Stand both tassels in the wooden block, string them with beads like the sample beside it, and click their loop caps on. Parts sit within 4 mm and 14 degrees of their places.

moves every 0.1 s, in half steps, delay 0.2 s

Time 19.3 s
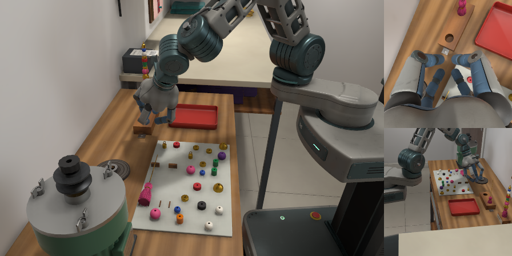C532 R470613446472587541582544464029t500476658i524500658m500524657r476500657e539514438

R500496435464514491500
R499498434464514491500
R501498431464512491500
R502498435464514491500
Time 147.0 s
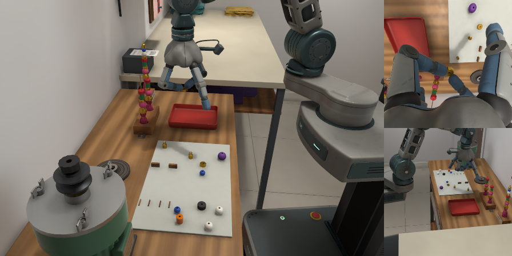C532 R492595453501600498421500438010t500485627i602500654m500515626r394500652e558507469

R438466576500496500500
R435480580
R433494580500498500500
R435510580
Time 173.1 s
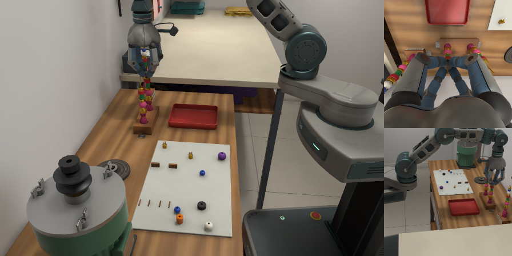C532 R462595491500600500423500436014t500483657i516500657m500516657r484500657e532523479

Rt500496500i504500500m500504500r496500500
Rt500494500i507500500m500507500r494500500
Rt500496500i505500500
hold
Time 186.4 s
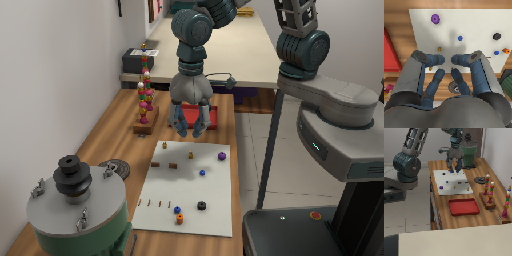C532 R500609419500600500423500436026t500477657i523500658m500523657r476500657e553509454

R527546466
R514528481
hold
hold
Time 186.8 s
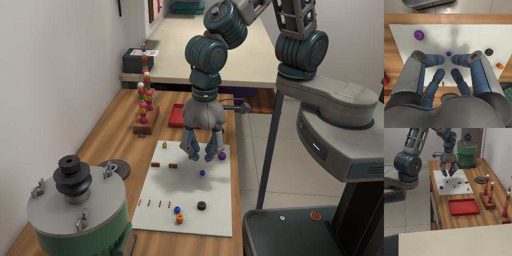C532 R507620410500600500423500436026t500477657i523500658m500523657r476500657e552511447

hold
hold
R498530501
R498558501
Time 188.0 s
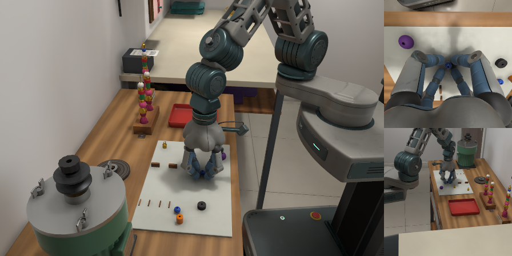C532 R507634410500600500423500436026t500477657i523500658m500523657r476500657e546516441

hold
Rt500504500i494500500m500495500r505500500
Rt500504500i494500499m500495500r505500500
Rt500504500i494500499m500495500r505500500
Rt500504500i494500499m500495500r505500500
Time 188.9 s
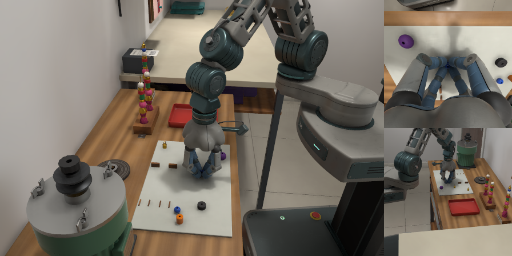C532 R507634410500600500423500436013t500484658i516500658m500515658r485500658e546516441

hold
Rr503500499
R500494500
R500480500
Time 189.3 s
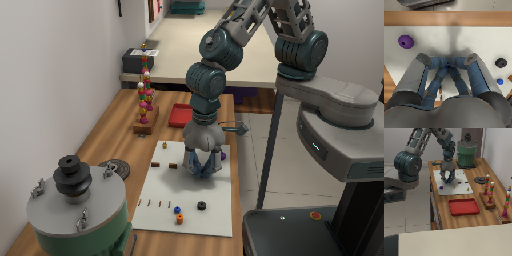C532 R507634410500600500423500436011t500484657i515500657m500515657r485500657e546516441

R495462509
R486446525
R475436546
R465432563
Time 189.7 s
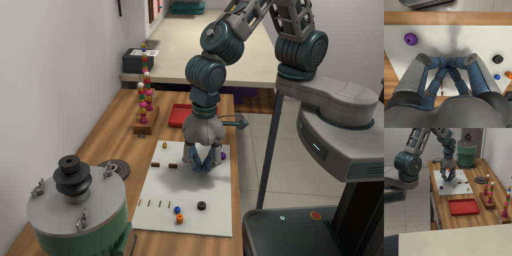C532 R506628411500600500423500436011t500484657i515500657m500515657r485500658e547514443

R459434575
R454438580
R453442583
R454444585e504502543
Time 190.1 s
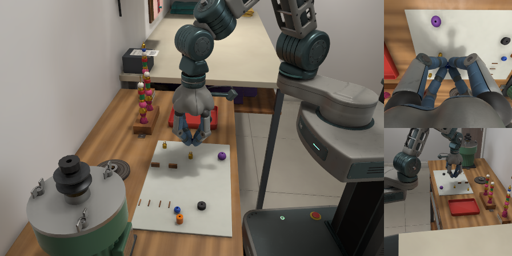C532 R499614424500600500423500436011t500484657i515500657m500515657r485500658e551510453

R452448586
R453450588
R452452586
R452454586
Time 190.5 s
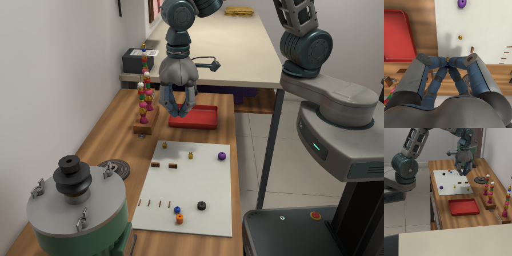C532 R489603442500600500423500436011t500484657i515500657m500515657r485500658e552509462

R451456588
R449458589
R449460589
R450464591
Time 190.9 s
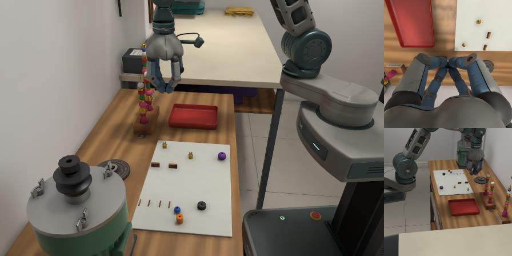C532 R479593461500600500423500436011t500484657i515500657m500515657r485500658e549510468

R450468591
R451474588
R456482578
R464490562
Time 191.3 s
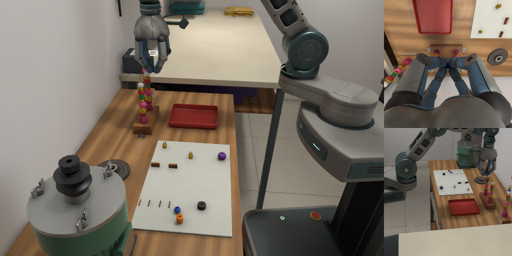C532 R468585480500600500423500436011t500484657i515500657m500515657r485500658e541515474

R479494539
R491498516
hold
hold
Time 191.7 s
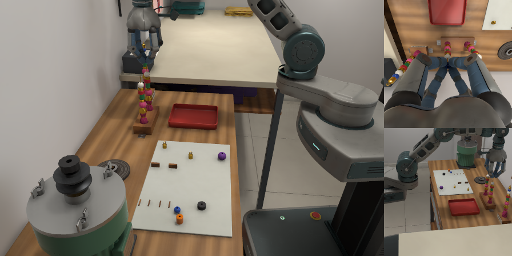C532 R462583491500600500424500436011t500484657i515500657m500515657r485500658e533521478

R497504499
R496506500
R497506499
R499504498
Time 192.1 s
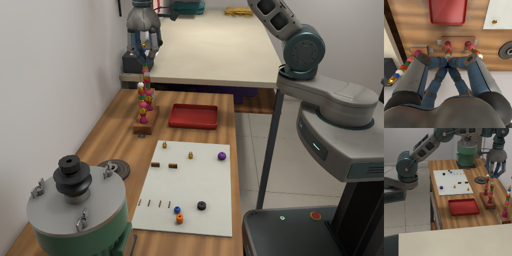C532 R462584491500600500423500436011t500484657i515500657m500515657r485500658e533521478

R500506500
R500510500
R500514500
R500516500
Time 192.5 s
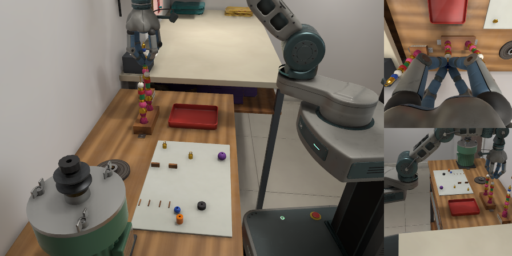C532 R461585491500600500423500436011t500484657i515500657m500515657r485500658e532521478

R500524500
R500526500
R500518500
hold
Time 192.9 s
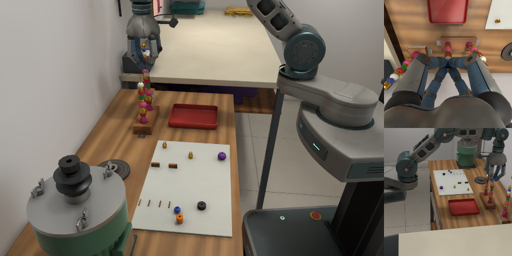C532 R461589491500600500423500436011t500484657i515500657m500515657r485500658e532522478

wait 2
Ri498500499m500499499r502500499
Rt500500501i501500500m500501500r501500500
Rt500498500i502500500m500502500r498500500
Rt500495500i504500500m500504500r495500500
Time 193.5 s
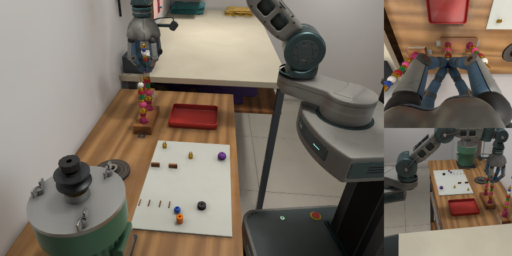C532 R461591491500600500423500436012t500484657i515500657m500515657r485500658e532522478

Rt500494500i505500500m500506500r493500500
Rt500496500i505500500r495500500
hold
hold
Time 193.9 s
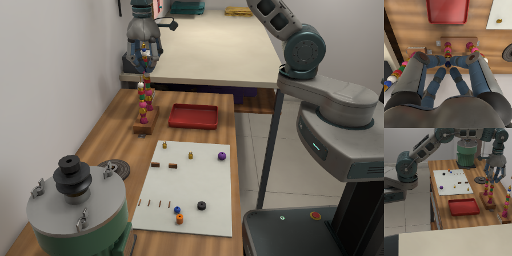C532 R461591491500600500423500436022t500479658i520500657m500520657r479500658e532522478

R502488495e501504502
R505468485
R511462463
R517470429500498500500
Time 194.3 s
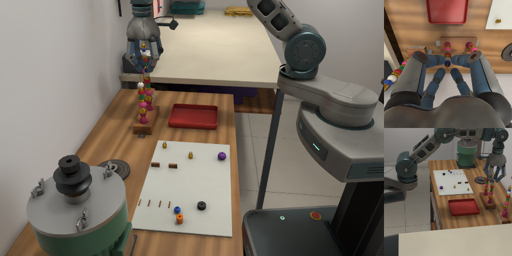C532 R462589490500600500423500436025t500478658i522500657m500522658r478500658e533522478

R524488404
R530502396
R529512394
R526518393499498498500
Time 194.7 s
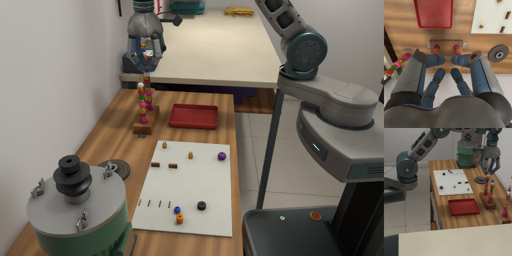C532 R466584475500600500424500435025t500478658i522500657m500522658r478500658e537517473

R526522393
R529526394
R528528396498498501500
R528530396e508498467
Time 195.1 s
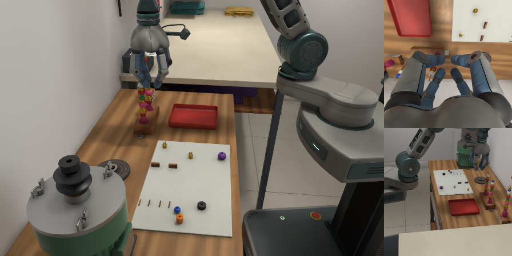C532 R472589453500600500424501435025t500478658i522500657m500522658r478500658e542513464

R529532398500498500500e503504464
R529534398
R526536397
R526538397498498501500
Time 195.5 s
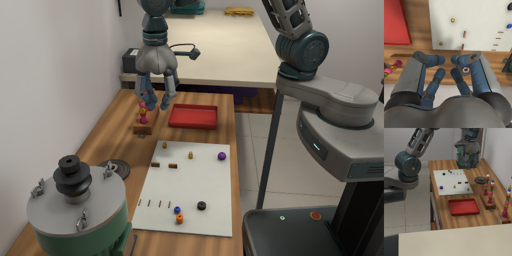C532 R478595431500600501425500434025t500478658i522500657m500522658r478500658e543512456

R527538399
R527540401500498500500
R525542400
R526544402500498500500
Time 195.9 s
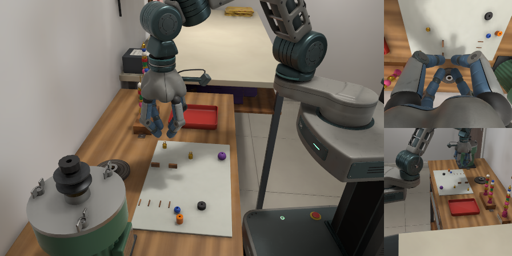C532 R483603410500600500426500433025t500478658i522500657m500522658r478500658e542514446

R526544402498498501500
R526548404
R522546414e489530444
R518540431
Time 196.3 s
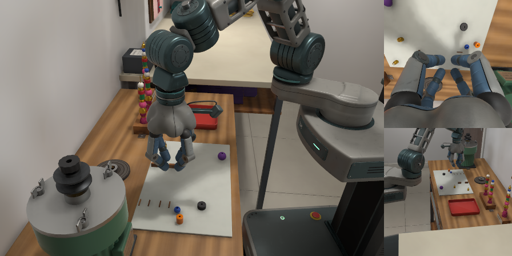C532 R489612389500600500427500432025t500478658i522500657m500522658r478500658e540517433

R513528456
R506514478
hold
R499498503
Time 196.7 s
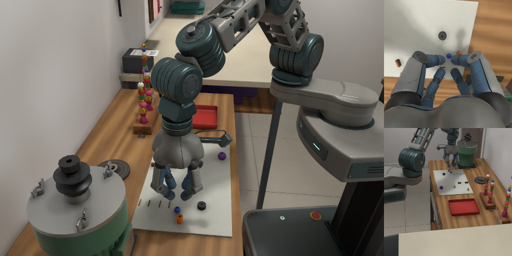C532 R492620376500600500427500432025t500478658i522500657m500522658r478500658e538522423

hold
R499500503500498500500
R500500500
R500516500
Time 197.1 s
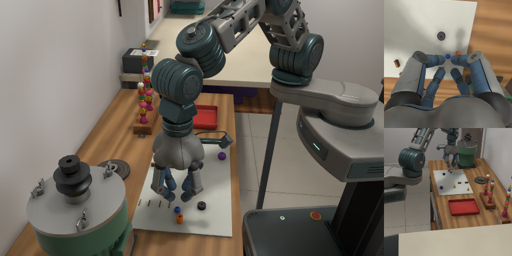C532 R492620376500600500427500432025t500478658i522500657m500522658r478500658e538522422

R500546500
R499560503
R498552501
R500536500
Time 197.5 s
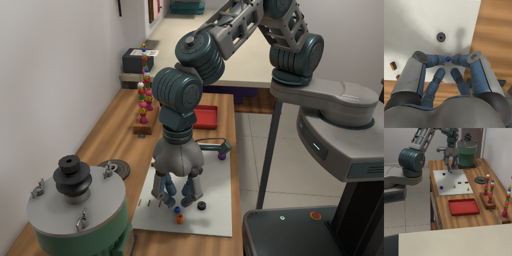C532 R492626376500600500427500432025t500478658i522500657m500522658r478500658e536524421

R500526500
R501516502
R500506500
hold
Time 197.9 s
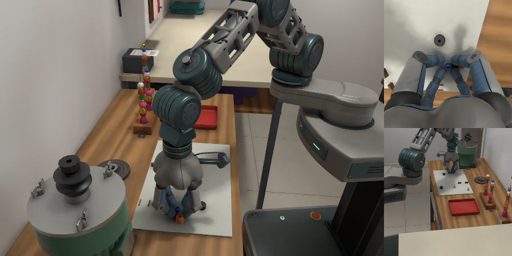C532 R492633376500600500427500432025t500478658i522500657m500522658r478500658e534528419

hold
Rt500505500i495500500m500495500r505500500
hold
Rt500506500i495500500m500495500r505500500
Rt500506500i495500500m500495500r505500500
Rt500506500i495500500m500495500r505500500
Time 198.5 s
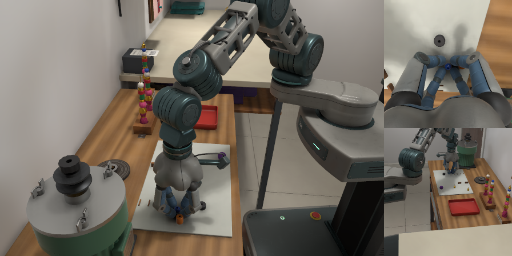C532 R492634376500600500427500432018t500481658i519500657m500519658r481500658e534528419

Rt500506500i495500500m500495500r506500500
Rt500502499i499500500m500498499r502500499
Rt500504497i496500497m500495497r505500497
Ri496500497
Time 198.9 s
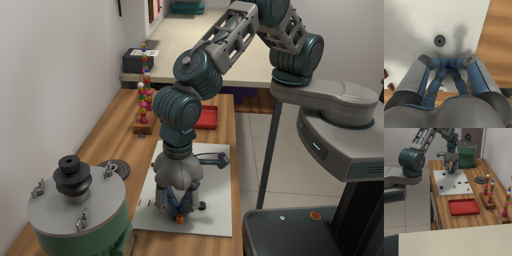C532 R492633376500600500427500431011t500486659i515500658m500515659r485500659e534528419

hold
R500494500
R501480502
R496462512
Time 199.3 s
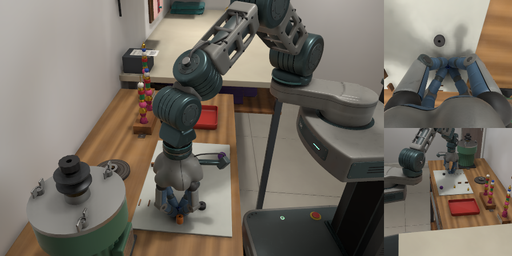C532 R492634376500600500427500431010t500486658i514500657m500515658r485500658e534528419

R489446532
R480438558500502500500
R473436578
R469438590
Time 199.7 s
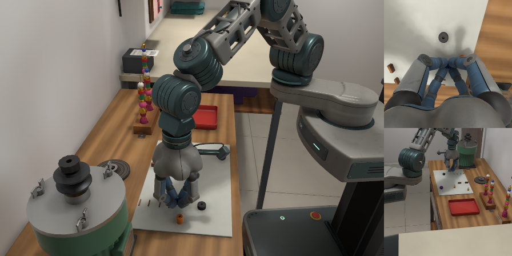C532 R491627379500600500427500431010t500486658i514500657m500515658r485500658e536524422

R467444595499502498500e507480566
R467446597e509484565
R467448597502502499500e508486557
R467450597502502499500e505488552
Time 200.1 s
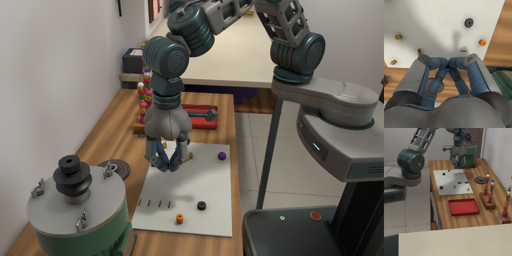C532 R485614397500600499426499432010t500486658i514500657m500515658r485500658e538518436

R466454598
R466454598500502500500
R466454599
R466454598502502499500
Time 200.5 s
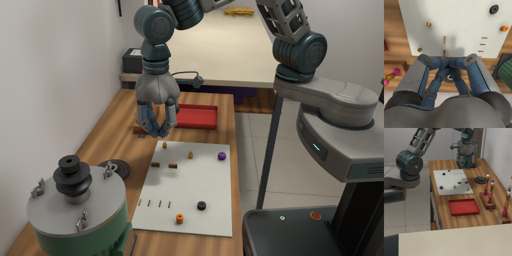C532 R478603417500600500426500433010t500486658i514500657m500515658r485500658e539515447

R466458599502502499500
R466460599
R467460601500502500500
R466462599
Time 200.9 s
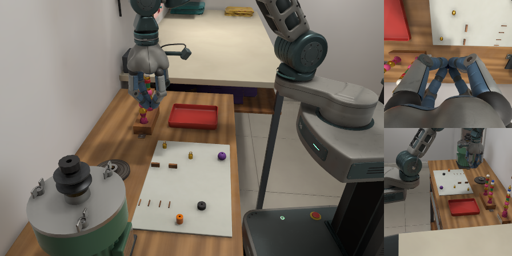C532 R471594438500600500425500434010t500486658i514500657m500515658r485500658e539514456

R465466596500502500500
R469474585
R475484568503502501500
R485492543
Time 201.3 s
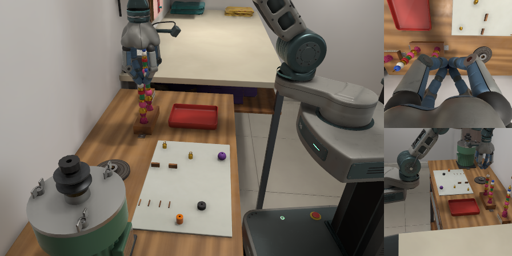C532 R464586459500600499424500435010t500486658i514500657m500515658r485500658e535517464

R494496517
hold
hold
hold
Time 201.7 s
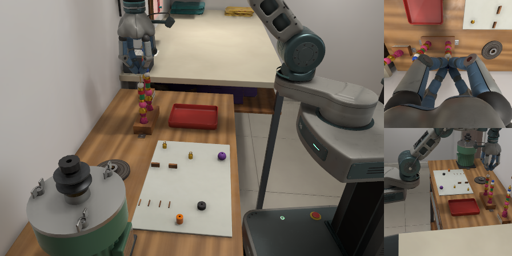C532 R460583469500600500423500436010t500486658i514500657m500515658r485500658e532519467

R500504500
R498508501
R498512501
R500514500
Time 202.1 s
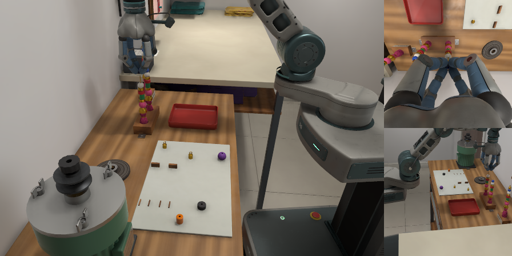C532 R460584469500600500423500436010t500486658i514500657m500515658r485500658e532519467

R500514500
R500516500
R500522500e499508509
R502526499
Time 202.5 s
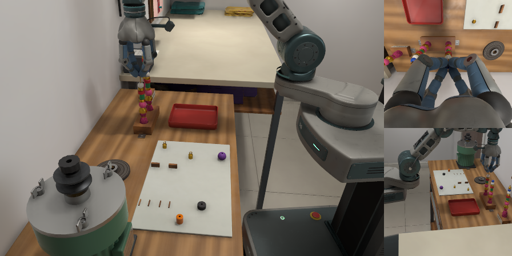C532 R460586469500600500423500436010t500486658i514500657m500515658r485500658e532519467

R500520500
hold
hold
hold
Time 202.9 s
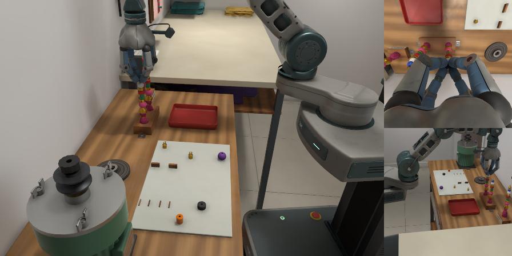C532 R460591469500600501423500436010t500486658i514500657m500515658r485500658e532520468

Rt500502499i498501499m500496498r504501498
Rt500501500i499500500m500499500r501500500
Rt500499500i501500500m500501500r499500500
Rt500497500i503500500m500503500r497500500
Rt500495500i505500500m500505500r495500500
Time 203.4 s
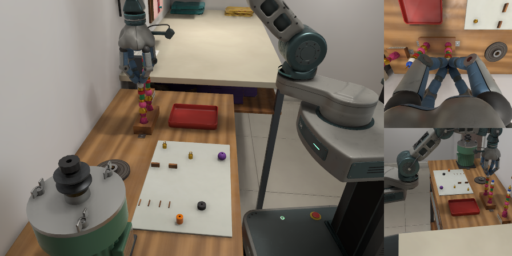C532 R460591469500600500423500436010t500486658i515500657m500515658r485500658e532521468

Rt500493500i506500500m500506500r494500500
Rt500495500m500504500
hold
R500496500
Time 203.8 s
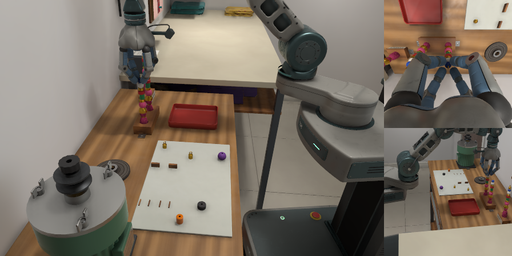C532 R460591469500600500423500436020t500481658i519500657m500520658r481500658e532521468

R502478499
R508460493
R526460474
R544474454
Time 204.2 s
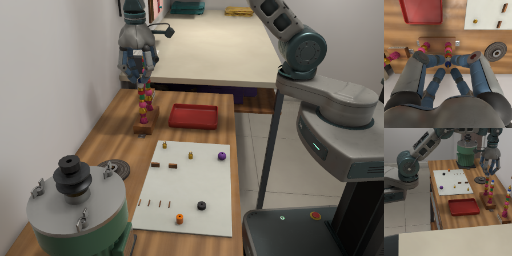C532 R460589469500600500423500436025t500478658i522500657m500522658r478500658e532520468

R556506441r501500499
R561536437
R561556437
R558560440
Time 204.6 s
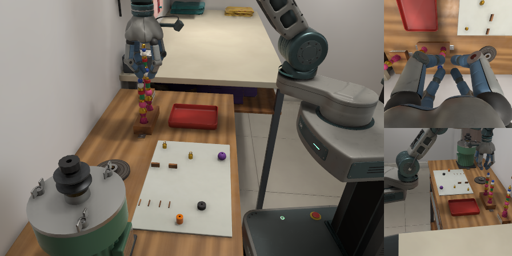C532 R468585461500600501423500436025t500478658i522500657m500522658r478500658e540514466

R557564443
R555566444
R555568444
R555568444
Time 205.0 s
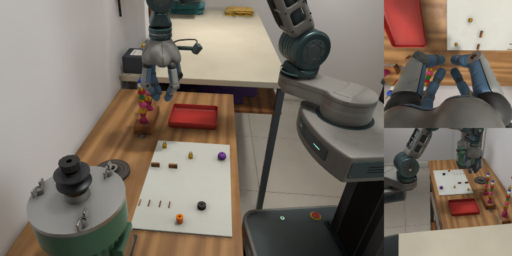C532 R480597448500600501423500436025t500478658i522500657m500522658r479500657e547511463

R553566444
R551562445
R546552454
R537540464
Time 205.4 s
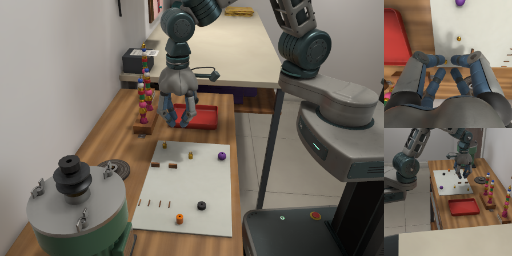C532 R492612436500600501423500436025t500478658i522500657m500522658r479500657e550510459

R520522479
hold
R500500500
hold
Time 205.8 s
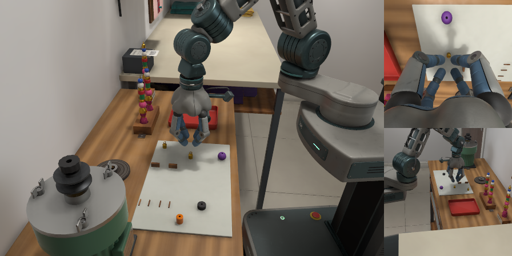C532 R499620428500600501423500436025t500478658i522500657m500522658r479500657e550511454

hold
R500530500e490516497
R500558500
R501562502
